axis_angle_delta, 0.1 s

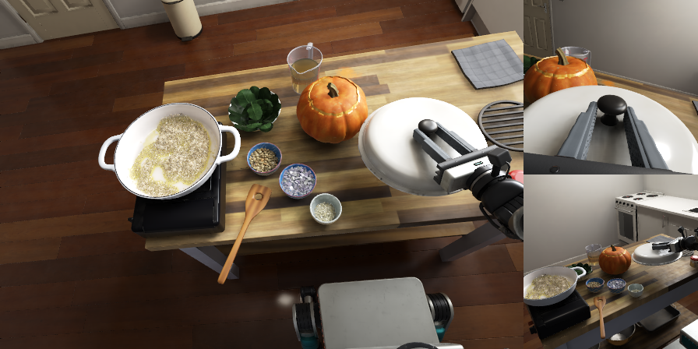R 543 -112 172, 92 23 -32, 24 -97 0, 39. Camera 144 231 819, 46 9 -88, -6 -99 -13

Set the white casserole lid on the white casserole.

position: 0.0 1.3 6.9; rotation: 0.03 -0.67 0.74 2.7; gripper: 3.0
